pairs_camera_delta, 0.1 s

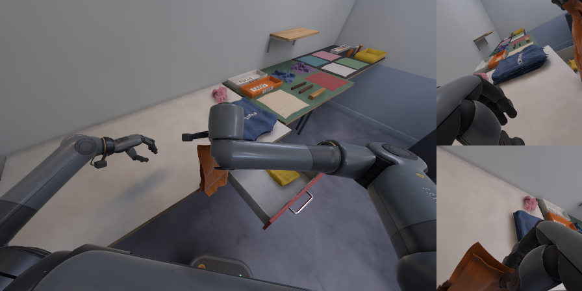R -10 3 526, 0 66 75, -9 -75 66, 0, tips 15 37 124, 24 49 124, 6 50 125, -13 47 121. L -285 38 617, 33 55 77, -58 76 -30, 29, tips 17 -24 124, 26 -69 125, 6 -69 124, -15 -69 121. Base. Head 9 49. Camera 1437, 0 -66 -75

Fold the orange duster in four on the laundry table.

R: position x=-13 y=+0 z=+25 rotation rx=+0.5 ry=-2.0 rz=-2.3 grip=+1 thumb thumb_x=+8 thumb_y=+38 thumb_z=-20 index index_x=-2 index_y=-23 index_z=-13 middle middle_x=+0 middle_y=-14 middle_z=-8 ring ring_x=+0 ring_y=+0 ring_z=+0 | L: position x=+9 y=+17 z=-12 rotation rx=+1.5 ry=-0.1 rz=+0.7 grip=+1 thumb thumb_x=+0 thumb_y=+0 thumb_z=+0 index index_x=+0 index_y=+0 index_z=+0 middle middle_x=+0 middle_y=+0 middle_z=+1 ring ring_x=+0 ring_y=+0 ring_z=+0 | base forward=+0 left=+0 turn_left=+0.0
